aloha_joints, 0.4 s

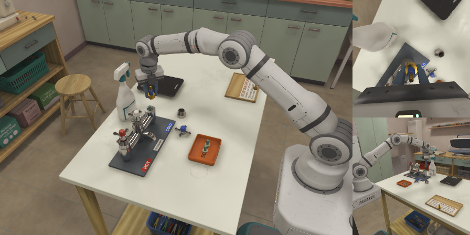R joints 13 53 56 0 70 -144, 749 -153 165, 0 0 -100, -75 -66 0, 30. Torso joints 580. Base. Camera 279 728 900, 28 -70 -66, -93 -36 -1
[0.220, 0.933, 0.982, 0.003, 1.223, -2.515, 0.27, 0.580, 0.000, 0.000, 0.000]

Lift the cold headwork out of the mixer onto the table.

[0.306, 1.047, 0.933, -0.002, 1.153, -2.496, 0.19, 0.580, 0.000, 0.000, 0.000]
